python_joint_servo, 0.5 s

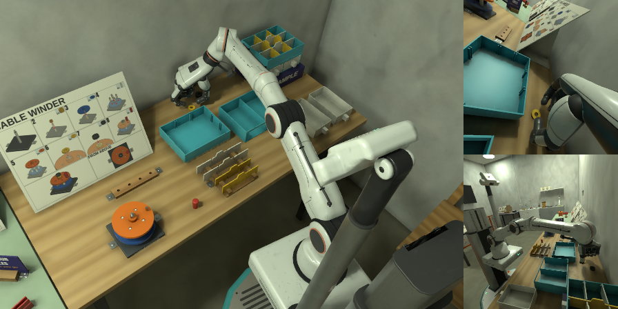R joints 3 61 35 8 97 -117, 804 101 800, 0 0 -100, 18 98 0, 21, tips 24 37 155, 24 96 157, 9 62 106, -14 57 94, -30 55 85. Torso joints 334. Base. Camera -264 582 1913, 54 -35 -77, -47 -88 7
arm.servo_j([0.047, 1.059, 0.608, 0.136, 1.692, -2.037])
arm.gripper.move(0.021)
arm.move_thumb(0.024, 0.037, 0.155)
arm.move_index(0.024, 0.096, 0.157)
arm.move_middle(0.009, 0.062, 0.106)
arm.move_ring(-0.014, 0.057, 0.094)
arm.move_little(-0.030, 0.055, 0.085)
torso.move(0.334)
base.move(0.000, 0.000, 0.000)

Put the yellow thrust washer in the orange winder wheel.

arm.servo_j([0.048, 1.064, 0.609, 0.143, 1.680, -2.035])
arm.gripper.move(0.020)
arm.move_index(0.024, 0.097, 0.157)
arm.move_little(-0.030, 0.056, 0.084)
